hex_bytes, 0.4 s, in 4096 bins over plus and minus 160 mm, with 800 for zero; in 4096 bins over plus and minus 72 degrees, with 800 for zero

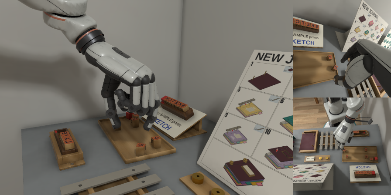R -32 204 509, 3 100 -1, 98 -3 -18, 33, tips 21 29 176, 22 104 178, 8 62 105, -14 58 94, -31 56 84. Base. Camera 295, 0 27 96, 100 -2 0

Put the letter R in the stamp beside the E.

8058B18C67FF803857C15800800800800800800800800800800800800800800800800800800
